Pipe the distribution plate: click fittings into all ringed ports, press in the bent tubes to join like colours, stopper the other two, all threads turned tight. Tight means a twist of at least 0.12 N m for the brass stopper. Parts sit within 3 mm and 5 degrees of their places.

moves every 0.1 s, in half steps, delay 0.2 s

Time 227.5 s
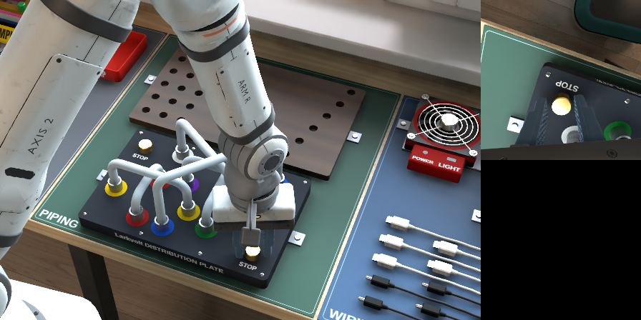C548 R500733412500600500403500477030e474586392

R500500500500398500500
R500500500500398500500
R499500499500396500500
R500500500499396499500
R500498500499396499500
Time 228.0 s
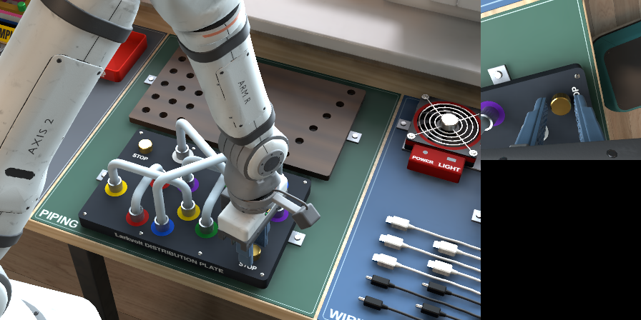C548 R500733412500600500465500406030e474586392

R500500500500396500500
R500500500499396501500
R500500500500398500500
R500500500500398500500
R499498499500396500500
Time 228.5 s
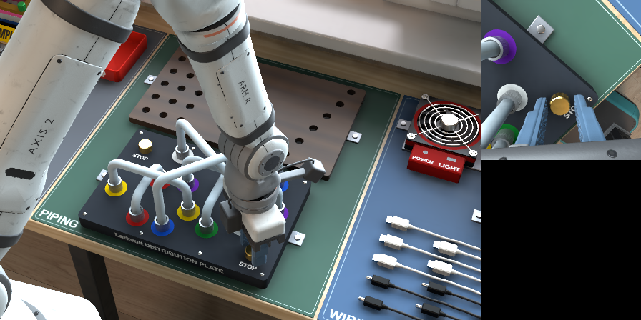C548 R500733412500600500558500418030e474586392

R500498500499396499500
R500500500499396499500
R500500500500396500500
R500500500500398500500
R500500500500398500500
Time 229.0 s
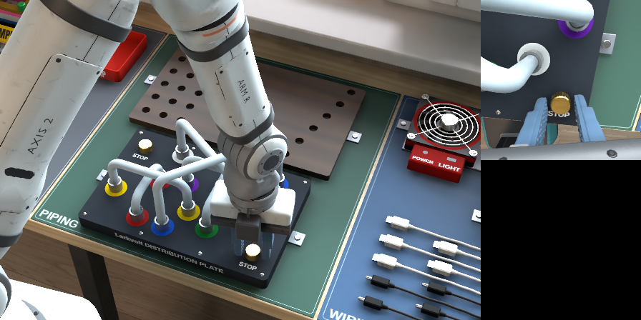C548 R500733412500600500600500502030e474586392

R500500500500396500500
R500500500500396500500
R500500500500396500500
R500500500500396500500
R500498500500398500500
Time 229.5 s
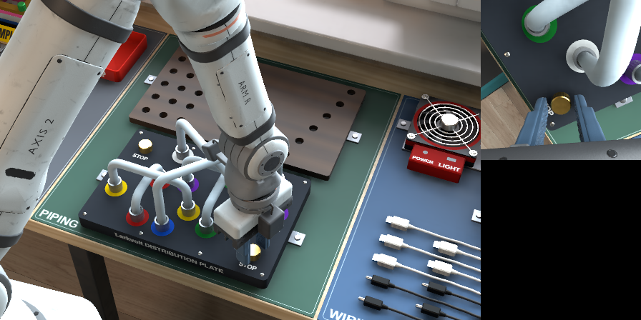C548 R500733412500600500555500584030e474587392

R500498500499398499500
R500500500499408499500
R500500500500430500500
R500500500501456501500
R500500500500480500500
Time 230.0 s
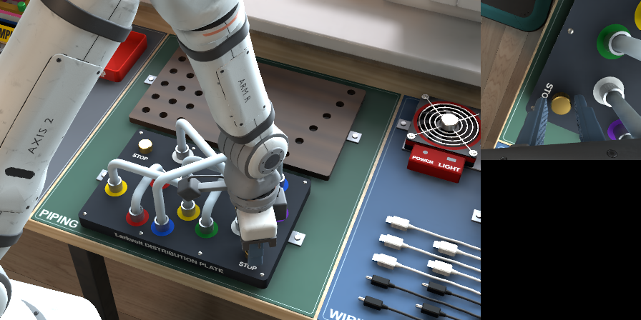C548 R500733412500600500473500596030e474586392

R500500500
hold
hold
R500500500500500500470
hold
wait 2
